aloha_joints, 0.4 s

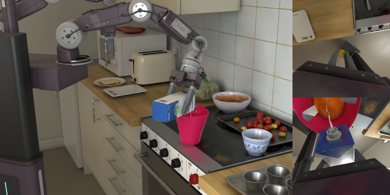R joints 74 65 66 -31 72 139, 51 -614 170, -55 17 -82, -29 -96 0, 67. L joints -50 52 53 0 75 163, 380 -198 287, 0 0 -100, -92 -38 0, 26. Torso joints 878. Camera -1232 -1008 636, 89 35 -30, 36 -93 -2
[-0.875, 0.911, 0.927, 0.001, 1.303, 2.838, 0.24, 1.288, 1.135, 1.151, -0.534, 1.265, 2.420, 0.61, 0.878]

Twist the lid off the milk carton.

[-0.874, 0.910, 0.929, 0.001, 1.302, 2.837, 0.00, 1.287, 1.133, 1.151, -0.535, 1.266, 2.420, 0.52, 0.878]
